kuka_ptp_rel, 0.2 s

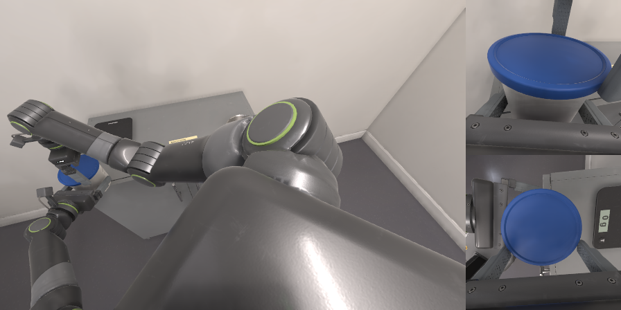R joints 54 1 58 6 -110 -32, 659 -140 947, 0 0 -100, 71 -71 0, 107. L joints 41 -12 38 68 -41 94, 681 -119 868, 47 -81 -34, -86 -50 0, 99. Torso joints 772. Camera 93 -65 1474, 28 -52 -81, -88 -48 0

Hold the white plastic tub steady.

R: GRIP(98.0)
L: GRIP(81.0)
